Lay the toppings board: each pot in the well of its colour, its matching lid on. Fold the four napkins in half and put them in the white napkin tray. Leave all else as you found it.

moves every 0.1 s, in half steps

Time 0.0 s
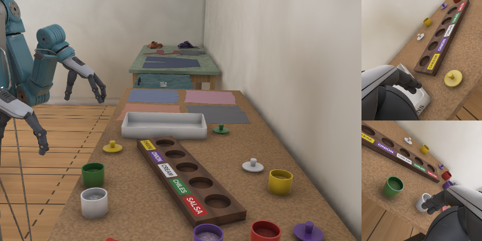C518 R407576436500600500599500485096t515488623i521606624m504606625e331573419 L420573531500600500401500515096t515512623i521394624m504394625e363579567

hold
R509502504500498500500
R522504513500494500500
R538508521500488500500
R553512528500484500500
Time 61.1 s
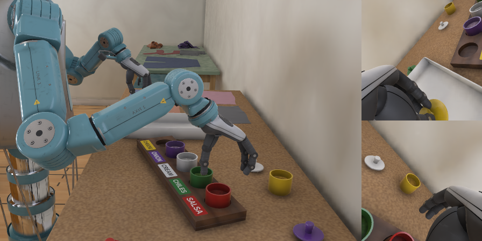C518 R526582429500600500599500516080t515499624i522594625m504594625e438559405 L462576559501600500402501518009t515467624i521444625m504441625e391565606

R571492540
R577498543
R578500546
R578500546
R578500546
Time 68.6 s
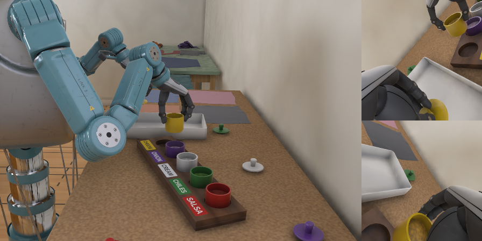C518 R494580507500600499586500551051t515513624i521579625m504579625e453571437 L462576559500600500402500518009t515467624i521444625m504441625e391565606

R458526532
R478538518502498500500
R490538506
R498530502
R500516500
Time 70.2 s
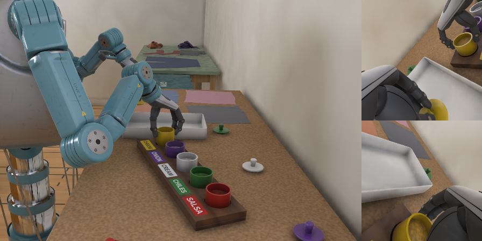C518 R488594512500600500585500553051t515513624i521579625m504579625e445575436 L462576559500600500402501518009t515467624i521444625m504441625e391565606

R500516500
R500512500
R500508500
R500506500
hold
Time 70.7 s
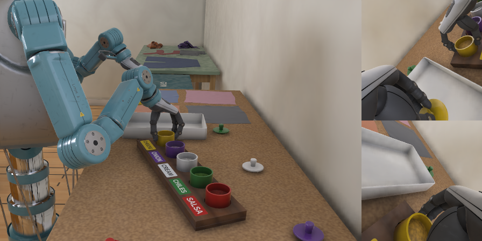C518 R488597512500600500585500553051t515513624i521579625m504579625e444575435 L462576559500600500402501518009t515467624i521444625m504441625e391565606

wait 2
R500500500t501507500i500496500m500497500
Rt500499500i500499500m500499500
Ri500501500m500501500
Rt500499500i500502500m500502500
Rt500499500i500503500m500503500
Rt500498500i500503500m500503500
Rt500493500i500508500m500508500
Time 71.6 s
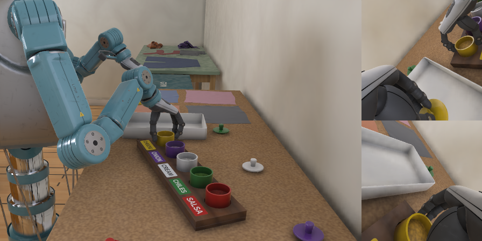C518 R488597512500600500585500553059t515509624i521583625m504583626e444575435 L462576559500600500402501518009t515467624i521444625m504441625e391565606

Rt500489500i500512500m500512500
Rt500491500
hold
hold
hold
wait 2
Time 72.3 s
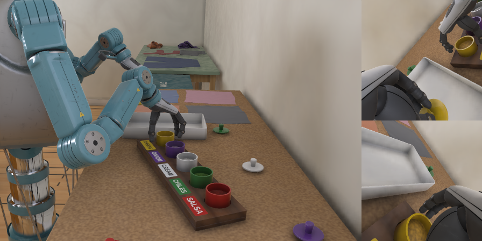C518 R488597512500600500585500553080t515499624i522594625m504594626e444575435 L462576559500600500402501518009t515467624i521444625m504441625e391565606

R500484500
R500466500
R502448498
R509440496
R525448489500502500500
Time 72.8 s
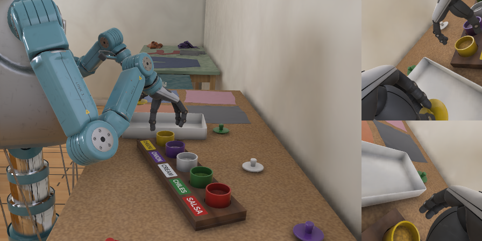C518 R490585511500600501585500553080t515499624i522594625m504594626e448574438 L462576559501600500402501518009t515467624i521444625m504441625e391565606

R541462480498506500500
R559478472498510500500
R573490467500512500500
R580498462500512500500
R582500463500512500500 L500500498
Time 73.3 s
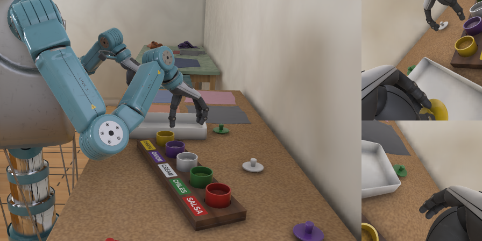C518 R507581503500600500589500545080t515499624i522594625m504594626e455570436 L462576559501600500402501518009t515467624i521444625m504441625e391565606

R580500462500512500500 L507500487
R580500462500514500500 L514500474
R580500462500512498500 L523500460500502500500
R580500462500512498500 L530500447
R580500462500512498500 L536498438500502500500
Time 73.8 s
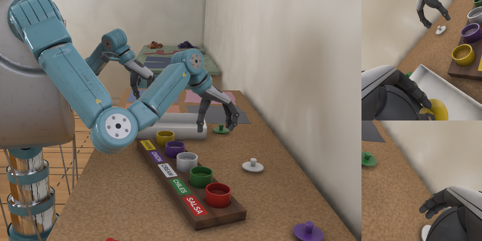C518 R528581493500600500594500535080t515499624i522594625m504594626e461565435 L467576550500600500402500519009t515467624i521444625m504441625e397565600

R579500464500514500500 L537498434500502500500e553488462
R579498464500514500500 L537500434e555478471
R578500464500512498500 L537500434500502500500t500492498m501503499e550480466
R573506465498512498500 L537500432t500491497i500504499
R564514469498512498500 L538498430500502500500t500490496i500505498m501504498
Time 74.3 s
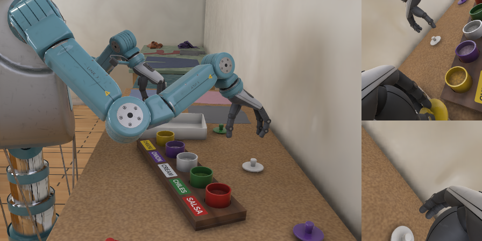C518 R548582483499600500597501524080t515499624i522594625m504594626e469559437 L477576532500600500402500521009t515466624i521444625m504440625e411561589

R545526479 L537500432t500490497
R527534488 L537500434500504498500m500505498e540476458
R511534494 L537498434e545462471
R502528498 L534500436e548452476
R500518500 L528508447498502500500e537460481
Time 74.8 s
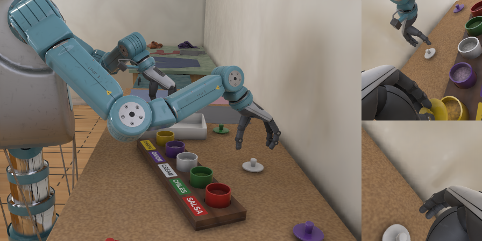C518 R553590480500600500598500522080t515499624i522594625m504594626e469559439 L486577515500600501403500523008t515466624i521445625m504440625e423553578

L520516463e523470491
L510520484e510484500
L503520495e503494507
Lt501492498i500503499e501498506
L500504502t501494498i500502499
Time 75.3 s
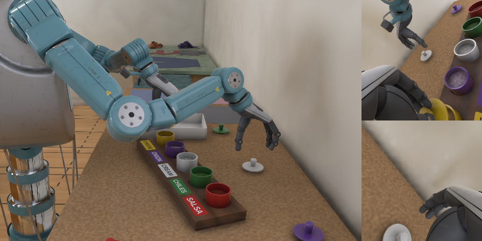C518 R553590480500600500598500522080t515499624i522594625m504594626e469559439 L488581511500600500403500523009t515466624i521444625m504440625e426549577

hold
hold
L500500500m500504498
L500502498
L500504498e503494503
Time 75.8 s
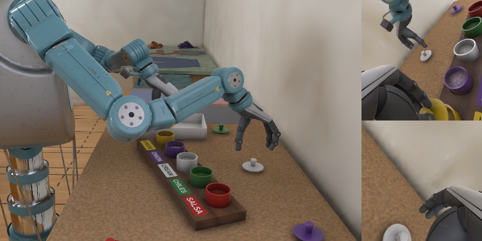C518 R553590480500600500598500522080t515499624i522594625m504594626e469559439 L488581511500600500403500523009t515466624i521444625m504441625e426549577

L500508498e507490506
L500510498e505490505
L501514496e503492505
L501514496e503492505
L498516498e503494505
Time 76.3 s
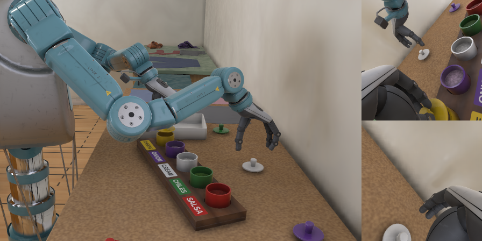C518 R553590480500600500598500522080t515499624i522594625m504594626e469559438 L488585510500600500403500523009t515466624i521444625m504441625e427547578

L500516500e503492505
L500516500e503492505
L500512500e505492505
L500510500e505492505
L500506500e505490505
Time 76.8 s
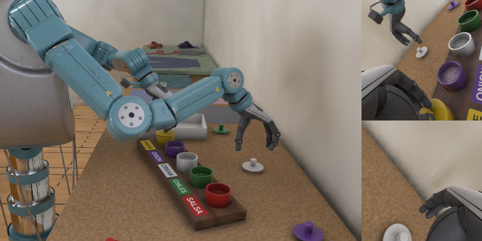C518 R553590480500600500598500522080t515499624i522594625m504594626e469559439 L488588510500600500403500523009t515466624i521444625m504441625e428545580

L500504500e503490503
Le502494502
hold
hold
hold
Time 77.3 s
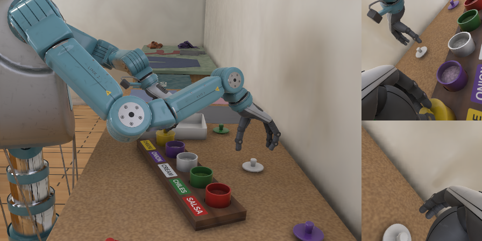C518 R553590480500600500598500522080t515499624i522594625m504594626e469559439 L488589510500600500403500523009t515466624i521444625m504441625e428544580

L500502500e505490503
Le507484504
L500502500
Le503492503
hold
